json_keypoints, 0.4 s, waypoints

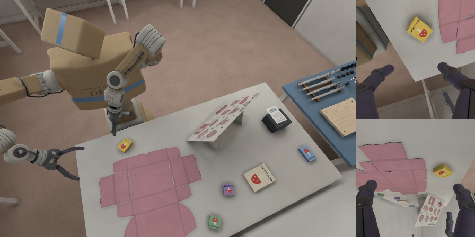R 427 -227 170, 17 60 -78, -96 27 0, 126, tips 0 -74 146, 0 74 147. L 310 -18 195, 4 -27 -96, 95 -29 13, 75, tips 0 46 146, 0 -45 147. Base. Camera 801 117 1023, -44 20 -88, 37 93 2
{"right": {"points": [406.6, -298.5, 264.2, 497.1, -246.5, 170.2, 356.3, -207.3, 169.9], "thumb": [0.0, -74.4, 146.1], "index": [0.0, 73.6, 146.7]}, "left": {"points": [304.8, 14.1, 310.4, 355.1, -32.4, 201.0, 265.2, -4.6, 189.0], "thumb": [0.0, 46.1, 146.2], "index": [0.0, -45.4, 146.7]}, "base": [0.0, 0.0, 0.000]}

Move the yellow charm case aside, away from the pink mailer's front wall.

{"right": {"points": [406.6, -298.5, 264.0, 497.0, -246.5, 170.0, 356.3, -207.3, 169.8]}, "left": {"points": [307.4, 33.3, 246.8, 369.8, 0.1, 138.8, 275.8, -12.0, 130.1], "thumb": [0.0, 46.0, 146.2], "index": [0.0, -45.7, 146.7]}}
